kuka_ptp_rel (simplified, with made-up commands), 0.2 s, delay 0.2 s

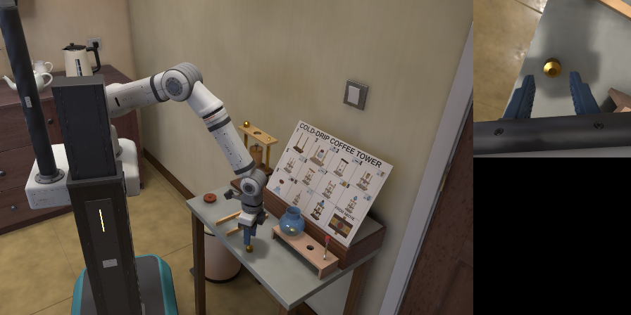R joints 129 60 86 0 34 1, -317 -472 62, 1 0 -100, 76 -64 1, 40. Torso joints 537. Base. Camera -1246 -141 929, 83 -25 -49, -27 -96 3

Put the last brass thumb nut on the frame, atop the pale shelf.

PTP_REL {A1 -0.06, A2 0.06, A3 -0.09, A4 -0.03, A5 0.03, A6 0.09}
